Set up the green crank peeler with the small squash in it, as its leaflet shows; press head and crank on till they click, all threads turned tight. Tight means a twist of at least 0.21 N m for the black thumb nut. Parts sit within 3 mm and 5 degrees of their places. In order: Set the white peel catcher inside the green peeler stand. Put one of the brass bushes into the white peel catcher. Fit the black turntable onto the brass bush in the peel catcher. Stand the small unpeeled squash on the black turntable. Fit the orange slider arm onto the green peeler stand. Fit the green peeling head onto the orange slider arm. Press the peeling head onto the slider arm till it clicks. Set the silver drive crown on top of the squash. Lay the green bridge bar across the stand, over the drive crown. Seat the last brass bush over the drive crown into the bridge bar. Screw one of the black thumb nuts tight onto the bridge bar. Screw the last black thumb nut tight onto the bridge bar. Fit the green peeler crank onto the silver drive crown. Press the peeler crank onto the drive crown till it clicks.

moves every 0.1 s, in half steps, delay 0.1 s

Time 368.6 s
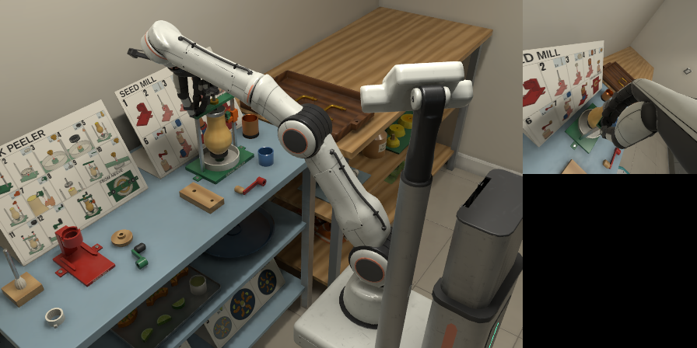C536 R443687585499600502548498588018t521548676i535588678m509585677r486561580l469559572e515659501

R506498499500500500500
hold
hold
Rt503529489i497485495m499488495
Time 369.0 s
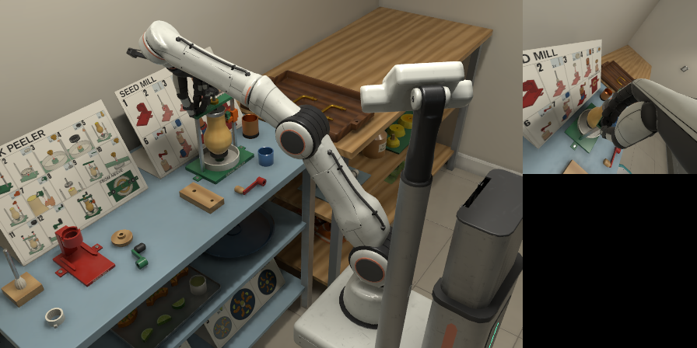C536 R443687585500600502549498587018t521548676i535588678m509585677r486561580l469559572e515659501

Rt501510497i499495498m500496498
Rt500499500i500501500m500501500
Rt500499500i500501500
Rt500499500i500502500m500502500
Rt500499500i500502500m500502500
Rt500494500i500506500m500506500r500499502l500499502
Rt500492499i499507500m500507500r500500505
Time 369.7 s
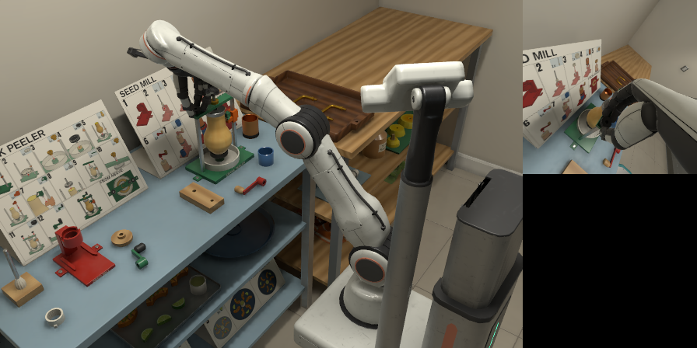C536 R444687585500600502549498587024t521544677i535591678m509588677r486561580l469559572e515659501

Rt500493500i499504500m500506500r500497508l501497507
Rt500498500i499500500r500498505l501499505
Rr500496506l501499503
Rr500498505l501498504
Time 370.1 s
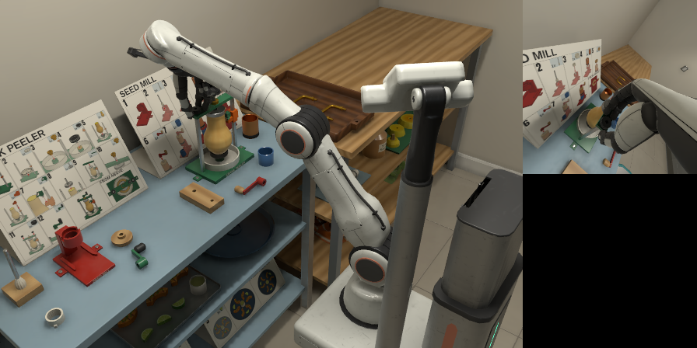C536 R444687585500600502549498587038t521537676i534596678m509595678r486559587l469556578e515659501

Rl501498504
Rr500500503
Rr500501502l501500502
Rt500498500i500502500m500502500l500501502
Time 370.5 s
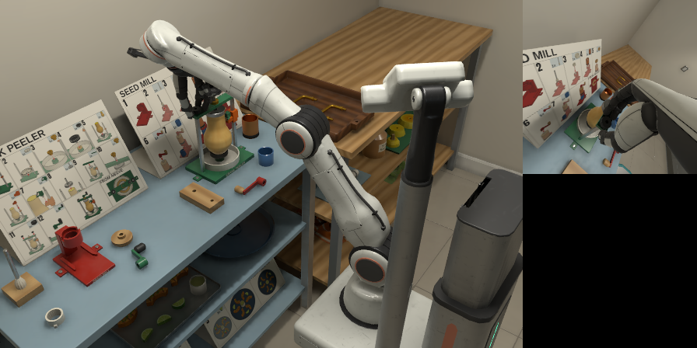C536 R444687585500600502549498587036t521538676i534595678m509595678r486556592l470554582e515659501

R503496500500494500500m500503500
R503494500500486500500
R503494500500474500500
R503496500500464500500
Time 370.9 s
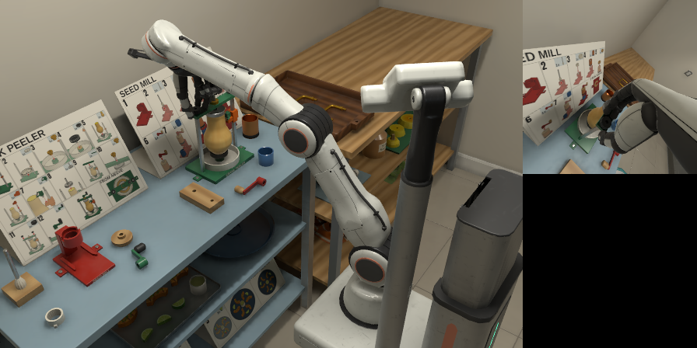C536 R444687585500600502543498590040t521536676i534597678m509598678r486557594l469555584e516658500

R503496500500458503500m500499500
R503496500500454503500
R504496501500450503500
R504496501502448504500
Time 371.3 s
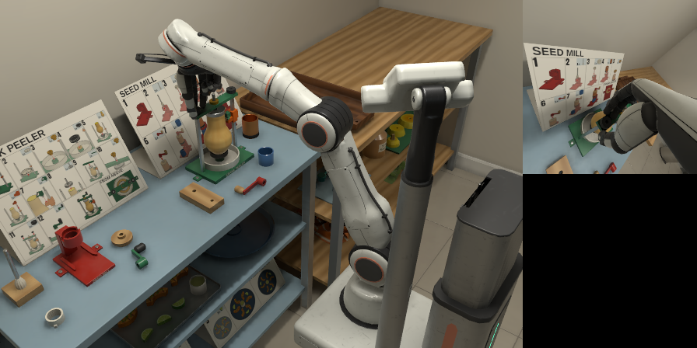C536 R444687585500600501511499599040t521536676i534597678m509597678r486557594l469555584e526651496

R504496501502446504500
R503496500502446504500
R502496501500450503500
R503494500500456503500
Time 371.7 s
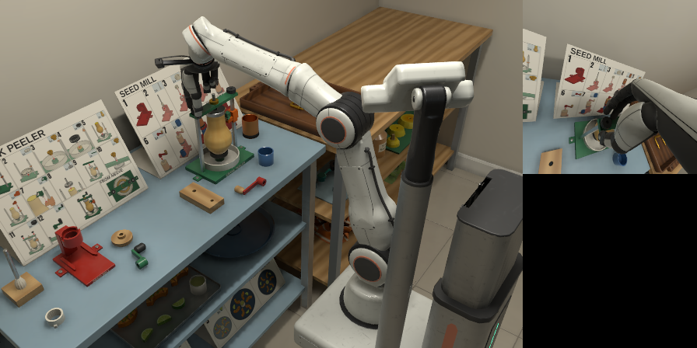C536 R444687585500600501470499595040t521536676i534597678m509597678r486557594l469555584e536647491

R503496500499460504500
R504498501499462504500
R503496502502462504500
R502494501502464504500
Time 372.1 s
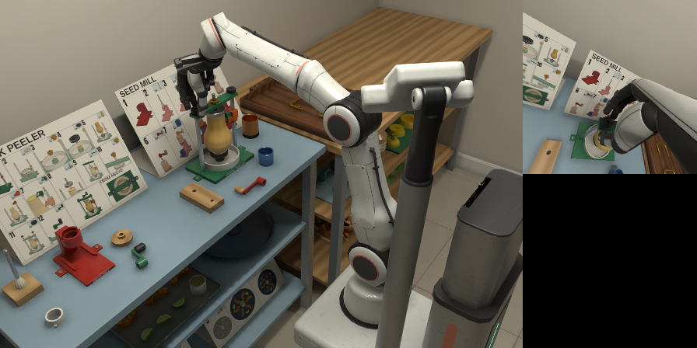C536 R444687585499600500443500582040t521536676i534597678m509597678r486557594l469555584e540646491

R503496500500466503500
R504498501499466502500
R503498500499468502500
R502498501499468502500
